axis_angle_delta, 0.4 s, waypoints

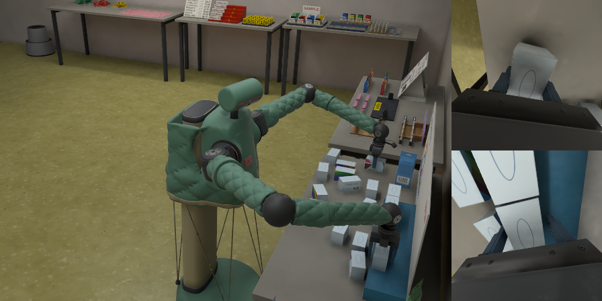R 832 -268 93, 0 1 -100, 100 0 0, 79. L 702 644 37, 0 0 -100, -8 -100 0, 54. Base. Camera 826 -1901 1334, -35 82 -46, 92 39 1

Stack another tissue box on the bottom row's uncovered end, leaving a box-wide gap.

right position: -0.6 -0.4 5.3
left position: 0.0 -0.3 4.3; rotation: 0.18 -0.62 -0.76 0.6; gripper: 5.3
base: 0.0 0.0 0.0
